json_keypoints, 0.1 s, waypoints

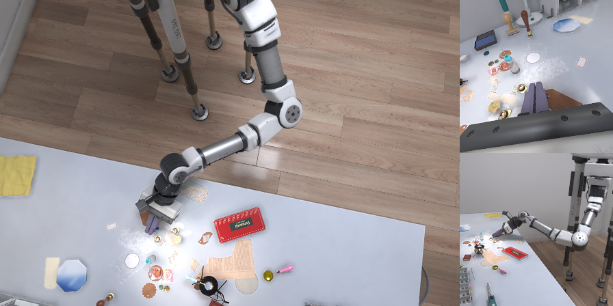R 530 -577 16, 30 -78 -55, -93 -37 0, 1. Camera 635 -348 893, -15 11 -98, 63 77 -1
{"arm": {"points": [493.8, -483.6, 81.9, 540.2, -572.9, 15.6, 520.3, -580.7, 15.7]}}

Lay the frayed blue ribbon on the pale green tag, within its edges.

{"arm": {"points": [494.1, -484.7, 90.6, 541.5, -572.5, 22.8, 519.0, -581.2, 22.7]}}
